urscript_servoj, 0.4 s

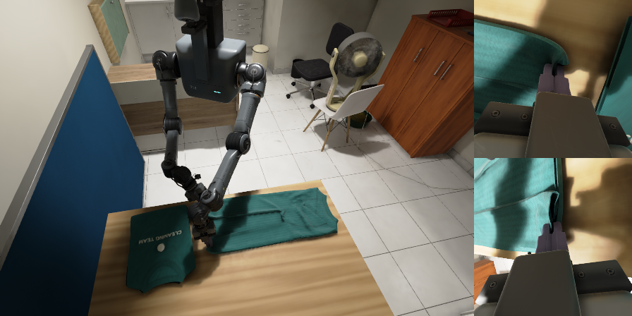R joints 28 -13 -21 61 -51 -53 53, 532 158 815, 17 61 -78, 43 -76 -50, 4. L joints 55 4 -24 27 -26 -72 66, 699 240 800, 14 22 -97, 49 -87 -13, 5. Torso joints 434. Base. Camera 1046 477 1838, -64 -20 -75, -31 95 1
servoj([0.4861, -0.2230, -0.3646, 1.0617, -0.8857, -0.9181, 0.9217]) # right
rq_move(244) # right
servoj([0.9592, 0.0701, -0.4230, 0.4750, -0.4517, -1.2554, 1.1524]) # left
rq_move(241) # left
set_torso([0.434])
set_base([0.000, 0.000, 0.0000])

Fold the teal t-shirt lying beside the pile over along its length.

servoj([0.4596, -0.2236, -0.3688, 1.1285, -0.8838, -0.9309, 0.9421]) # right
rq_move(243) # right
servoj([0.8937, 0.1156, -0.3944, 0.6650, -0.5373, -1.3614, 1.2209]) # left
rq_move(242) # left
set_base([0.000, 0.000, 0.0004])
